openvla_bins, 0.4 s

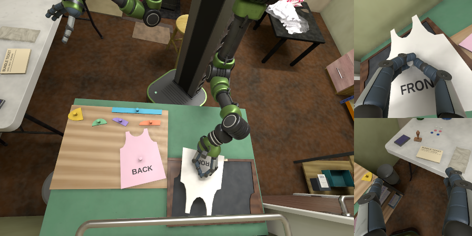R -497 -379 679, -74 60 30, -56 -80 24, 126, tips 0 -75 146, 12 74 147, -12 74 147. L 102 220 652, -18 95 27, -86 -29 43, 0, tips 0 9 144, 12 -2 145, -12 -13 147. Base. Camera 766, 15 -38 -91

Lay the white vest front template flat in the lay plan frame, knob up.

128 128 128 128 128 128 255 128 128 128 128 128 128 128 128 128 200 146 135 128 127 124 0 128 128 128 128 128 128 128 129 127 128 128 128
